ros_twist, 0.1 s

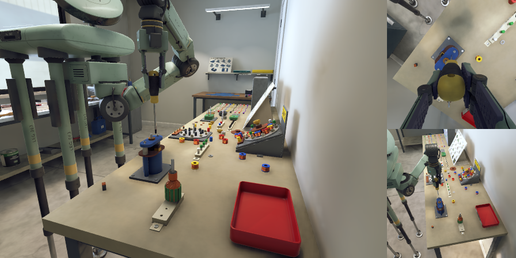R 491 -96 297, 0 0 -100, 69 72 0, 31. Base. Camera 872 -671 331, -38 89 -26, 92 39 1

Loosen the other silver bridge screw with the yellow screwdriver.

twist: {linear: {x: -0.003, y: 0.054, z: -0.004}, angular: {x: 0.00, y: 0.00, z: 0.00}}
gripper: {position: 0.022}
cmd_vel: {linear: {x: 0.000, y: 0.000}, angular: {z: 0.00}}
